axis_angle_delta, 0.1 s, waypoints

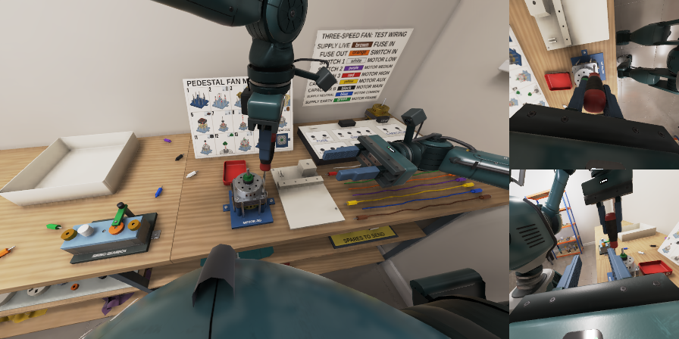R 325 -215 241, 0 100 0, 100 0 0, 48. L 382 -84 254, 0 0 -100, -93 38 0, 29. Base. Head -10 45. Camera 109 -13 473, 70 -12 -71, -17 -99 0

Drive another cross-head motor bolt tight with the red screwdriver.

right position: 0.1 0.1 0.0; rotation: 0.81 0.31 0.51 0.1
left position: 0.0 0.0 -0.3; rotation: 0.00 0.00 -1.00 41.1; gripper: 0.0
base: 0.0 -0.1 0.0
head: 0.1 0.0
